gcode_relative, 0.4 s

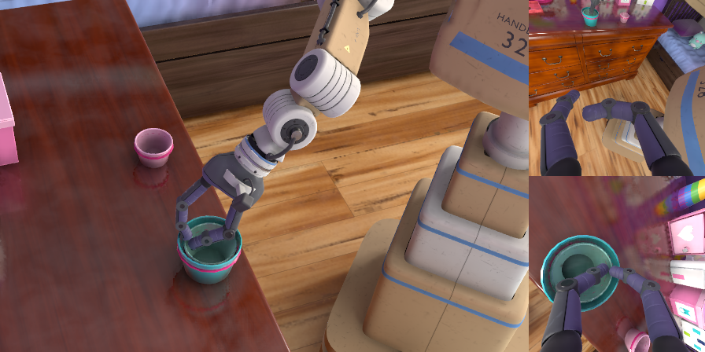R 664 -429 68, 49 -41 -77, 18 -81 55, 0, tips 0 -20 146, 0 -4 140. L 323 93 231, 19 -77 -60, -89 -39 22, 20, tips 0 -29 104, 0 -65 147. Camera 1360 -111 1023, -66 -20 -73, -39 92 10

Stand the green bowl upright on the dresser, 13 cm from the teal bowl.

T1 G91 G1 X-0.1 Y0.4 Z0.6 A0.0 B0.0 C0.0 S6.5
T1 M100 (index) 0.0 8.5 3.6
T2 G91 G1 X0.0 Y0.0 Z0.0 A0.0 B0.0 C0.0 S20.0
T2 M100 (thumb) 0.0 -0.1 1.2
